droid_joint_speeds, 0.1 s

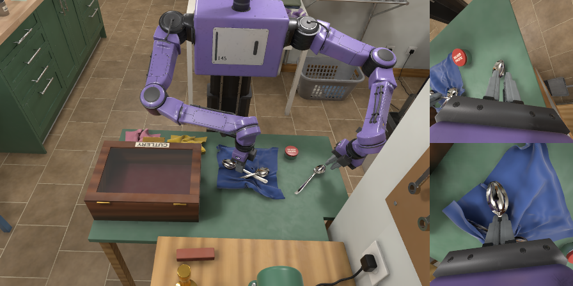R joints 61 15 99 91 -83 -111 47, 444 17 32, 0 -1 -100, -89 46 -1, 6. L joints 71 68 94 91 -45 -106 18, 445 356 69, -30 -23 -93, 54 76 -36, 14. Torso joints 833. Base. Camera 1150 -117 931, -68 3 -73, 0 100 4

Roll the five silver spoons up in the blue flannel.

[0.01, 0.08, -0.02, 0.10, 0.01, 0.01, 0.02, 0.96, 0.00, 0.00, 0.00, 0.00, 0.00, 0.00, 0.00, 0.85, 0.000, 0.000, 0.000, 0.00]
